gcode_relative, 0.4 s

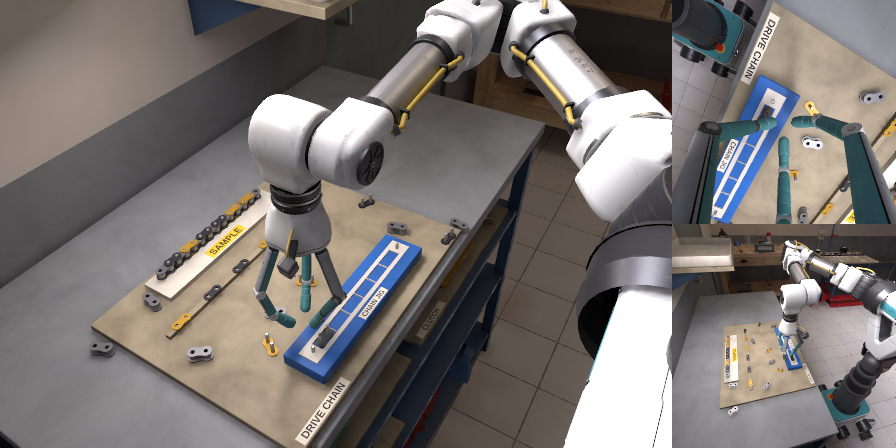R 442 -94 74, 1 3 -100, 100 -3 1, 24, tips 0 -18 199, 16 9 200, -16 9 200. Base. Camera 104 314 694, 43 -63 -65, -84 -54 -3

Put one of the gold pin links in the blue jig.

G91 G1 X24.6 Y14.9 Z0.4 A-1.1 B-0.3 C14.6 S23.9
